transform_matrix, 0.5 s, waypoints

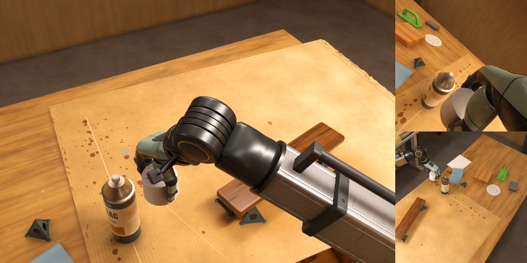R 457 -477 220, 0 0 -100, 21 -98 0, 56, tips 16 13 124, 22 83 126, 4 84 125, -13 77 122. Camera 618 -5 807, -33 -65 -68, -89 46 0
matrix: 0.979 0.206 -0.003 0.457 0.206 -0.979 0.000 -0.477 -0.003 -0.001 -1.000 0.220; gripper: 0.056; thumb: 0.016 0.013 0.124; index: 0.022 0.083 0.126; middle: 0.004 0.084 0.125; ring: -0.013 0.077 0.122

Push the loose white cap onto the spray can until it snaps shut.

matrix: 0.835 0.550 0.002 0.511 0.550 -0.835 -0.004 -0.538 0.000 0.004 -1.000 0.246; gripper: 0.042; thumb: 0.020 0.059 0.109; index: 0.020 0.053 0.120; middle: 0.004 0.066 0.121; ring: -0.012 0.071 0.121
